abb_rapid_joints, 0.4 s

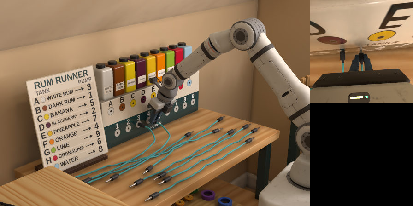R joints 2 37 94 -6 21 9, 737 -29 65, 46 -5 -88, -11 -99 0, 14. Torso joints 389. Base. Camera -349 1429 799, 56 -76 -34, -80 -59 -1
MoveAbsJ [1.8,36.9,94.0,-5.5,21.4,8.9], vmax, fine, tool0;
g_MoveTo 14.2;
Set_torso [388.6];
Set_base [0.0,0.0,0.0];

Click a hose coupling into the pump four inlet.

MoveAbsJ [1.9,38.3,91.8,-5.6,21.0,8.9], vmax, fine, tool0;
g_MoveTo 0.0;
Set_base [0.1,0.0,0.0];
